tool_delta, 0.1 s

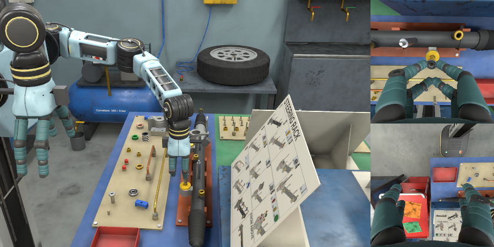R -252 346 547, 0 100 0, 6 0 100, 112, tips 19 -66 131, 19 66 131, -19 66 131, -19 -66 131. L -18 641 874, 0 100 0, -5 0 -100, 14, tips 18 14 131, 19 -16 131, -19 -5 128, -19 6 128. Base. Camera 757, 0 47 88, 100 0 0

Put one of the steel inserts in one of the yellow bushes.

R500500500500500500500 L499502504503502500486t500487495i500521491m500510494r500490496
